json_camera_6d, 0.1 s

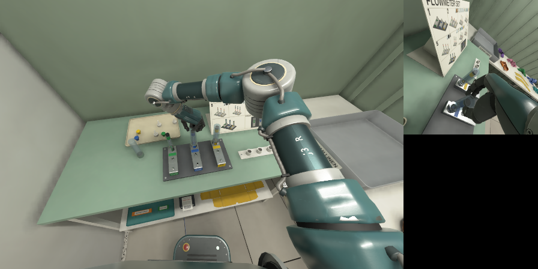R -40 -28 608, 0 65 76, 99 -8 7, 24, tips 15 25 124, 24 63 125, 6 65 125, -10 43 56, -22 42 51. Base. Camera 1476, 0 -64 -77
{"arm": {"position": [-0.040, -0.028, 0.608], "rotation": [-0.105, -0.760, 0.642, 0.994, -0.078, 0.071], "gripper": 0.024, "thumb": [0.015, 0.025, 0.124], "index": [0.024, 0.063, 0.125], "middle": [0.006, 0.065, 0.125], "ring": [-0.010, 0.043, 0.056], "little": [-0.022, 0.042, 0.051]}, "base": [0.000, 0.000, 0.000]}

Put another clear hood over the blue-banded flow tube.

{"arm": {"position": [-0.041, -0.027, 0.608], "rotation": [-0.071, -0.762, 0.644, 0.997, -0.051, 0.049], "gripper": 0.010, "thumb": [0.016, 0.041, 0.121], "index": [0.023, 0.056, 0.123], "middle": [0.006, 0.057, 0.122], "ring": [-0.010, 0.044, 0.055], "little": [-0.021, 0.041, 0.051]}, "base": [0.000, 0.000, 0.000]}
